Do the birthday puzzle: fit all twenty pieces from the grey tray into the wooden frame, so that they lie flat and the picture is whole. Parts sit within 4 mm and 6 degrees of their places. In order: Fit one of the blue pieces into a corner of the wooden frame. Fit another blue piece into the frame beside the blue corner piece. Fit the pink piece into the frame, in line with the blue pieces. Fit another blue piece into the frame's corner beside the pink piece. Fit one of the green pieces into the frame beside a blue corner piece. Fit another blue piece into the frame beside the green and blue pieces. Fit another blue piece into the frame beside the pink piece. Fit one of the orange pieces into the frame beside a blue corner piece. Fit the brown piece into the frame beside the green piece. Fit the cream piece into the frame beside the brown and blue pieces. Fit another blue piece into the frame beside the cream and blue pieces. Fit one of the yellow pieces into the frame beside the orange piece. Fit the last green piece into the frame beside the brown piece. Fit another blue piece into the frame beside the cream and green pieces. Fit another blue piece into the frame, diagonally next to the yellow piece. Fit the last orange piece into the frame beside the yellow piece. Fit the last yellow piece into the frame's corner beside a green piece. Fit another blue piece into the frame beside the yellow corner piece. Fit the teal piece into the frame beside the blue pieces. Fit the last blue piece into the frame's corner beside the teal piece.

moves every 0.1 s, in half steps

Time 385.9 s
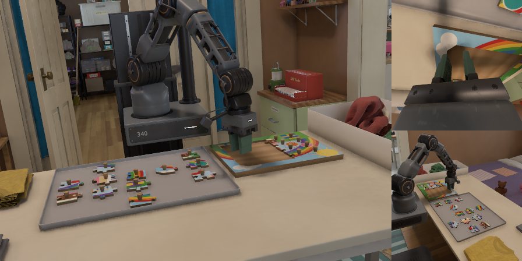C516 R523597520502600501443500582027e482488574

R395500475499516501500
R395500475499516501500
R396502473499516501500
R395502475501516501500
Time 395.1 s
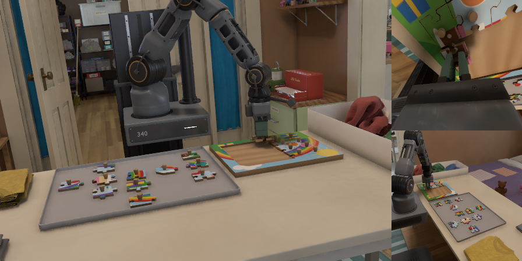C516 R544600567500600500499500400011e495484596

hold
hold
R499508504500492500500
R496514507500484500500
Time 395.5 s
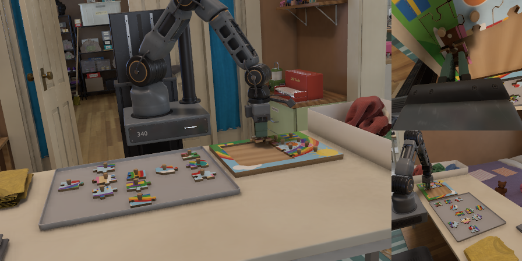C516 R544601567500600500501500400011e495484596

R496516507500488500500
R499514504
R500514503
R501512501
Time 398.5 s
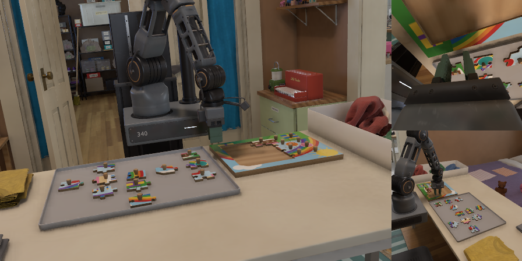C516 R506597552500600500512500401027e475475590

R401502459
R401502459499496501500
R401500459499494501500
R400502460499494501500
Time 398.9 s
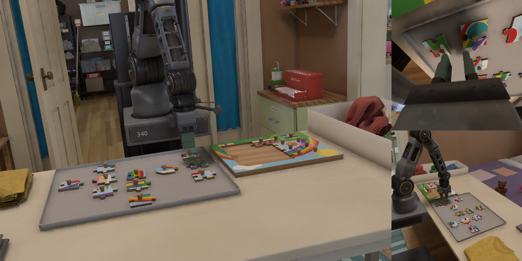C516 R484597543500600500515500401027e465474587

R400502460499494501500
R400502457499494501500
R400502457499494501500
R400502457500494503500
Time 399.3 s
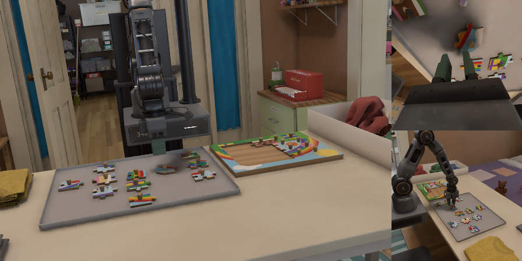C516 R459597533500600500520500402027e455474582

R400500457500494503500
R401502459500494500500
R401502459
R404504462499496501500
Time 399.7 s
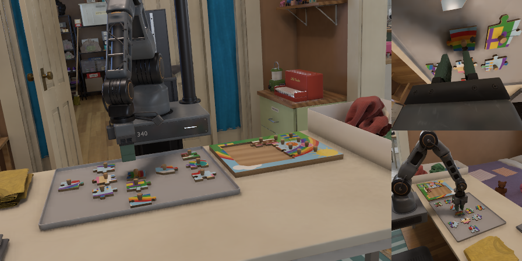C516 R438597523500600501523500403027e445477577

R416508467
R431512471499498501500
R453518480
R473522491
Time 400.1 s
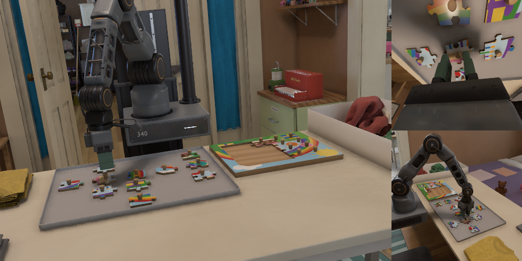C516 R425600518500600500525500403027e438481572

R487514496
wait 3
R500502503
hold
hold
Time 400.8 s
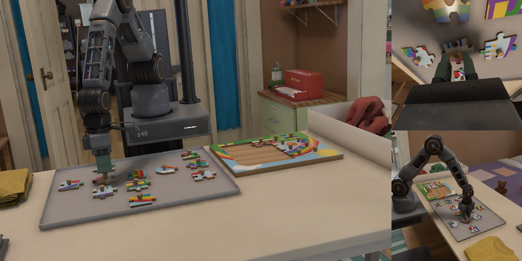C516 R424601518499600500525500403027e437483571

hold
R500518503
R500536503
R499536501
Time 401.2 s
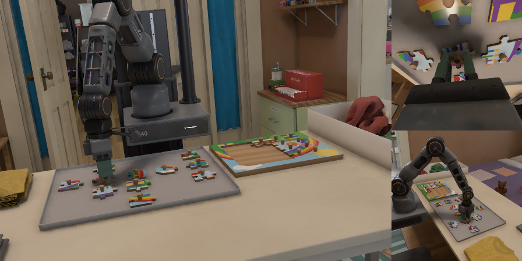C516 R424605518500600500525500403027e436485569

R499524501
R499512504
hold
hold
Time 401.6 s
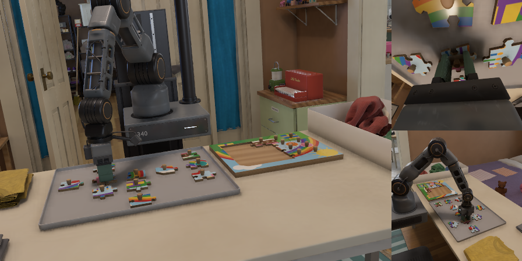C516 R424608518500600500525500403027e436486567

R500500503500500500473
hold
hold
hold
hold
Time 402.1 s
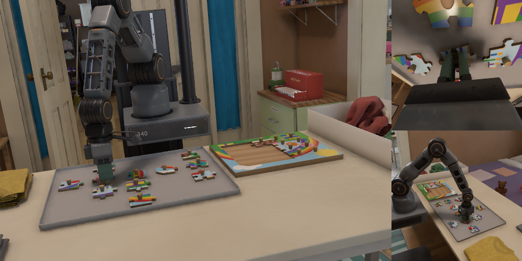C516 R424608518499600500525500403012e436486567

hold
hold
hold
R503476503
R511452505500504500500
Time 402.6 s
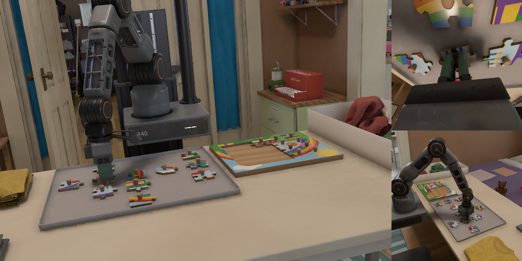C516 R424606518500600500525500403011e436485568

R543448516499514501500
R574460526500524500500
R594478531500530500500
R600492534501534499500
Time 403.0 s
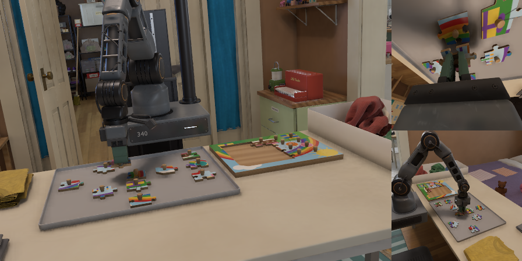C516 R439597522499600500509500400011e444478576

R603500534500538497500
R603502534500540497500
R604502535500542500500
R604502535500544500500
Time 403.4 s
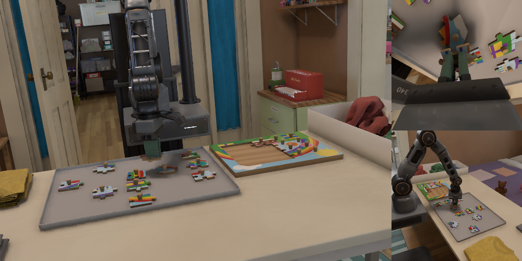C516 R461597529499600500479500402011e455476580

R601502535500546497500
R603500534500546497500
R604500535501546499500
R604502535501546499500
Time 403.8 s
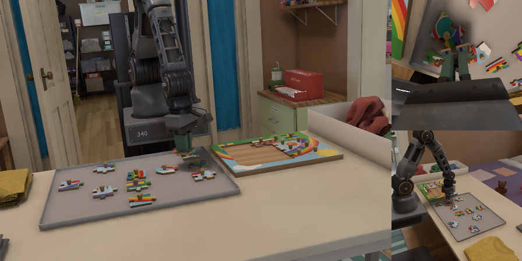C516 R481596535499600500451499413011e465475583

R604502533499546499500
R604502533499546499500
R604502535501544499500
R604502535501542499500
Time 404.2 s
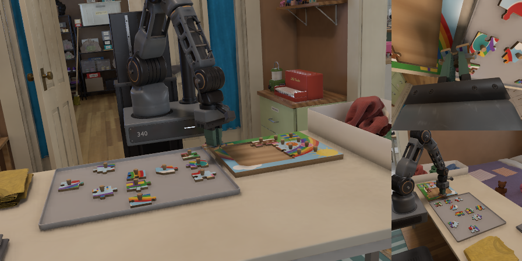C516 R504597542499600499424499435011e475477586

R606502534500540500500
R604504533500538500500
R601504533500534497500
R596504533500530497500
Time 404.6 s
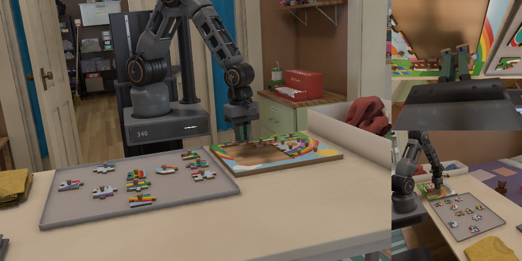C516 R530597549500600500407500462011e486482589

R583508529500526500500
R570512522500518500500
R549516516500510500500
R529516511
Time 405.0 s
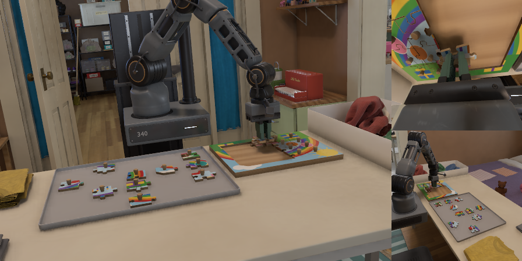C516 R544598554499600500403499475011e495487590

R511512505
R502504504
hold
hold
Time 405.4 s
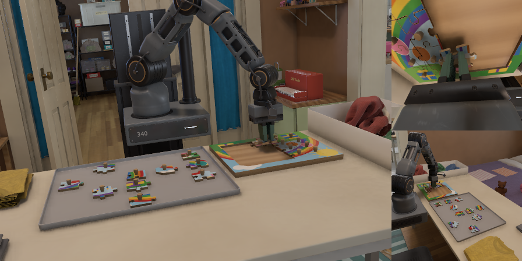C516 R546600554500600500403499476011e496488590

hold
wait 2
R500514503
R502524504500502500500
R503522503
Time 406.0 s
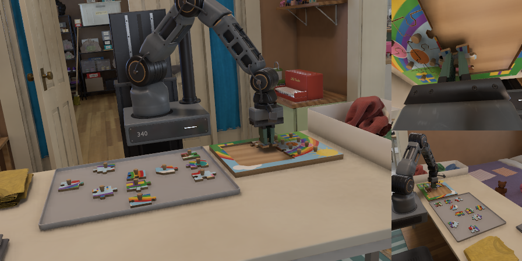C516 R547603554499600500403499477011e498489589

R500516503
R497512503
R499510501
R500510503
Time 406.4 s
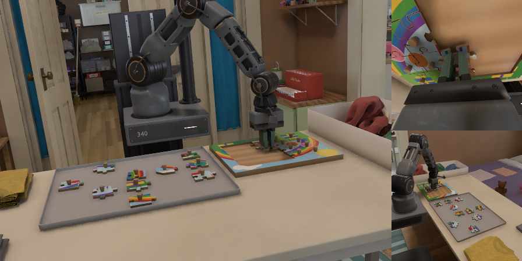C516 R547605554500600500403499477011e499491588

R500508503500498500500
hold
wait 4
R500502503500500500516
hold
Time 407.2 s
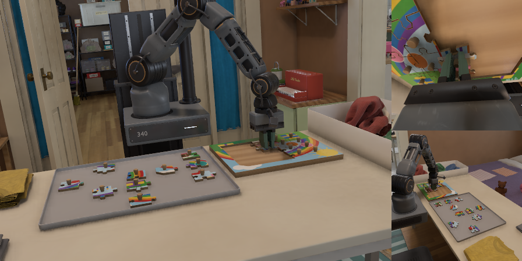C516 R547606554500600500403500476011e499492588

hold
hold
hold
hold
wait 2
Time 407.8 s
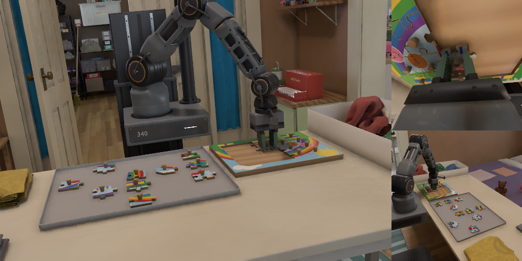C516 R547606554500600500403500476027e499492588

R492472500
R480448492
R450452477499500499500
R418474461
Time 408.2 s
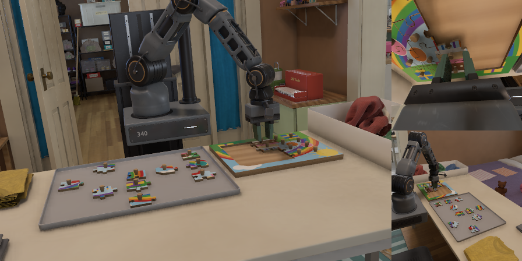C516 R544599553500600500403500476027e493486589

R404490453
R401498453
R401502453
R400502452
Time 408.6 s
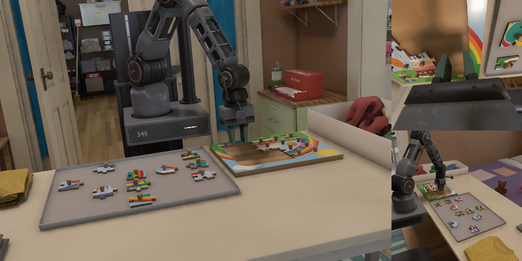C516 R523597542500600500403500476027e482481585

R400502452
R401500453
R400500452499498501500
R400502452
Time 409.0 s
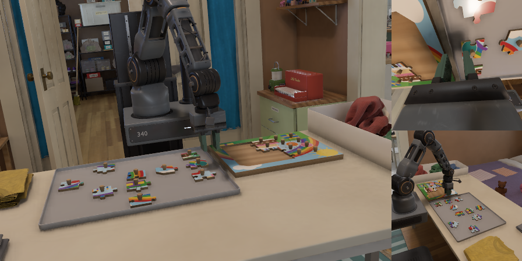C516 R501597532500600500403500476027e471479580

R401502450
R401502450
R401502450
R400502452
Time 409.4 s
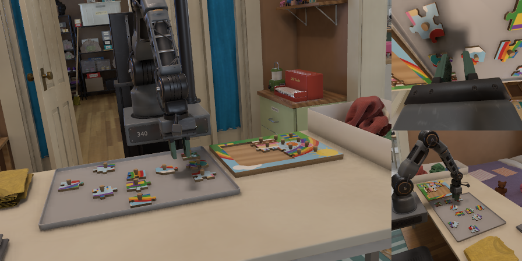C516 R476597519500600500403500475027e462480575

R400500452
R400502452
R400502449500498500500
R400502449
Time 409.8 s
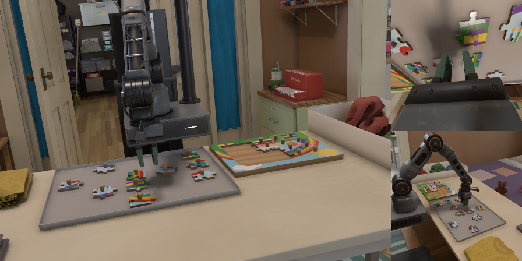C516 R454597508500600500403500475027e451483569

R401502450
R404504453
R417508460
R431510468
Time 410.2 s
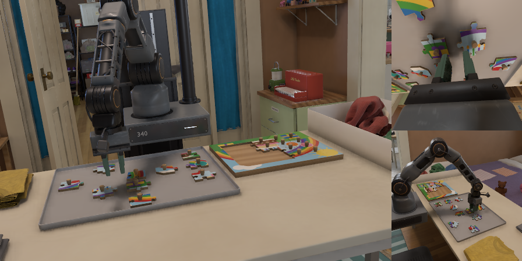C516 R436597499500600500403500474027e442489563

R453518477
R473522488499500501500
R487514496
hold
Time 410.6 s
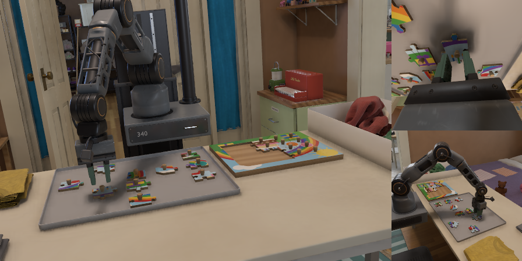C516 R427601494500600500403500474027e438493560

hold
R501502501
hold
hold
hold
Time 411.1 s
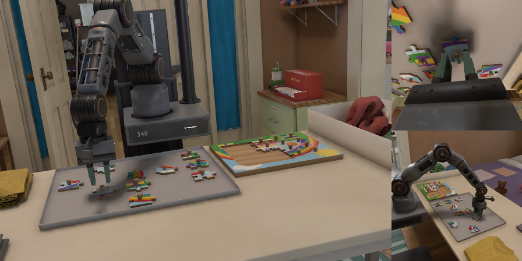C516 R427601494500600500403500474027e438493560

R500518503
R500536503
R500536503
R500524503
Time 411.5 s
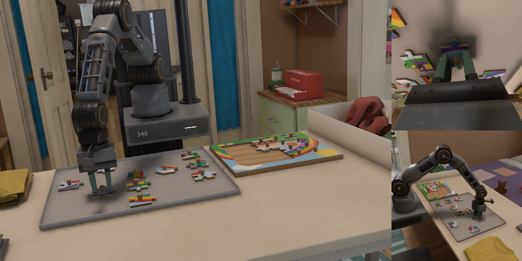C516 R427606494500600500403500474027e438496558

R500512503
hold
hold
R500502503500500500473
hold
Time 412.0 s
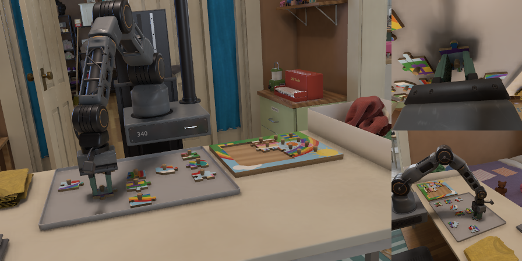C516 R427608494499600500403499474027e438497557

hold
hold
hold
R499502504
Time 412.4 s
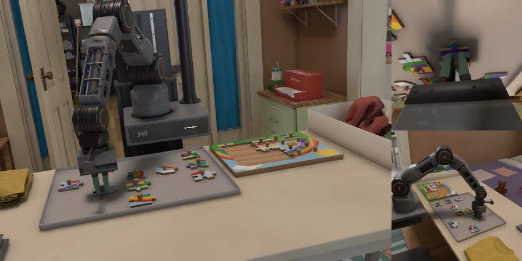C516 R427608494499600500403499474011e438497557

hold
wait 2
R504476504
R514450508
R544444520
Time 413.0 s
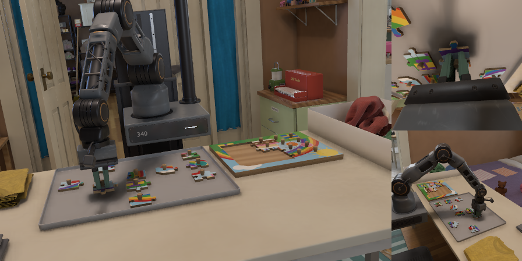C516 R427604494499600500403499474011e439493560

R573458533
R593478539
R602494541
R604500544
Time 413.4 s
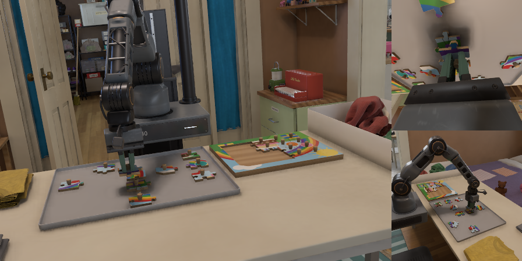C516 R447597502499600500403499474011e448486566

R604500544
R602502544
R603502543
R604502544
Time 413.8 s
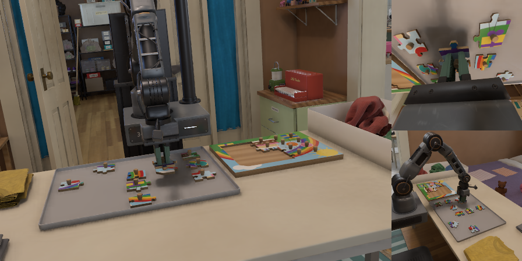C516 R467597510499600500403499474011e459483571

R603500543500502500500
R603500543
R604500544
R604502544500500497500
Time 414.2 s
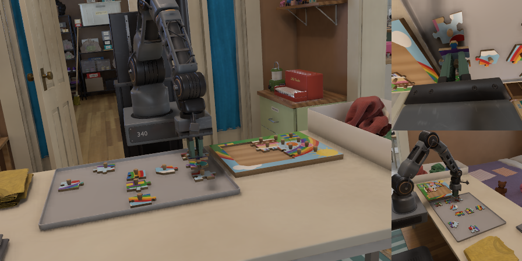C516 R493596520499600500403499475011e470482575

R604502541
R604502541
R603502543500502500500
R603502543
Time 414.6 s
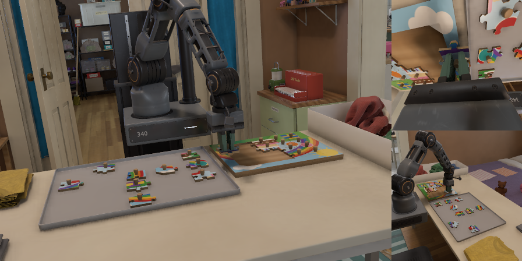C516 R513596527499600499403499476011e480484579

R604502541
R603502543
R597502540
R583506535
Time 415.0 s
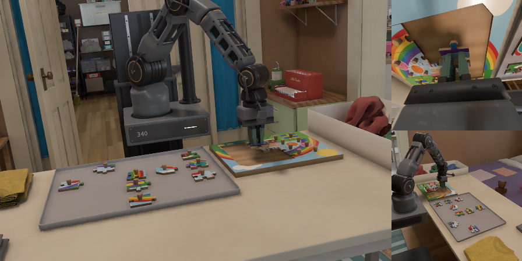C516 R538597537499600499403499476011e491488583

R567510528
R547516520
R529518513
R513512507
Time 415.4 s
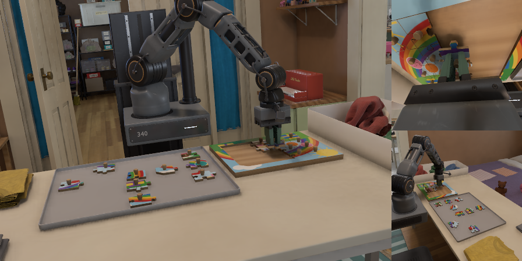C516 R550599541499600500403499476011e498493584

hold
hold
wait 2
R499500504
hold
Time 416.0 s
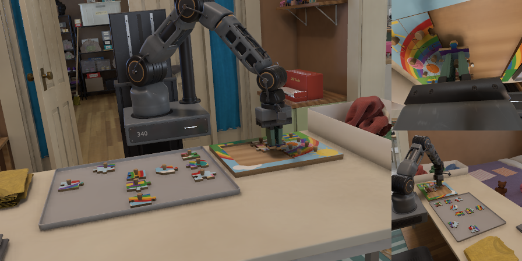C516 R550600541500600500403500476011e498493584

hold
hold
R500514503
R500524503
R500524503
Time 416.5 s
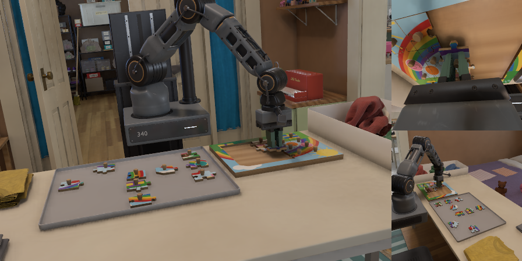C516 R550602541500600500403499476011e499495583

R499516501
R497512503
R500510503
R499510504
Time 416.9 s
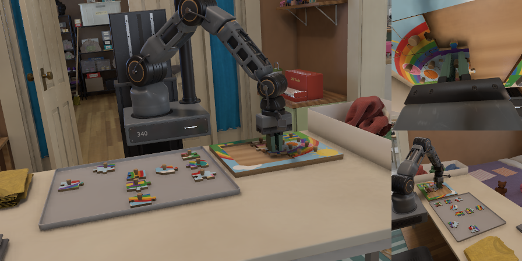C516 R550605541500600500403500476011e500496582

R499508504
hold
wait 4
R499500501500500500516
hold
